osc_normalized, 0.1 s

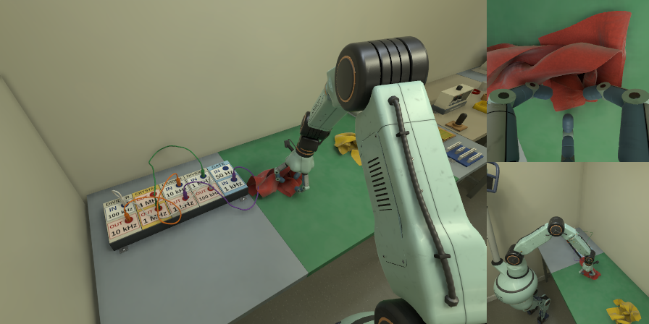R 347 -401 26, 12 7 -99, -86 -49 -14, 50, tips 0 -33 134, 28 17 133, -28 17 134. Base. Camera 136 206 671, 43 -62 -66, -81 -58 1

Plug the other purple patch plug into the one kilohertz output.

[0.001, 0.002, -0.030, 0.000, 0.000, 0.000, 0.29, 0.000, 0.000, 0.000, 0.000, 0.000, 0.000, 0.000, 0.000, 0.000, 0.000, 0.000, 0.000]
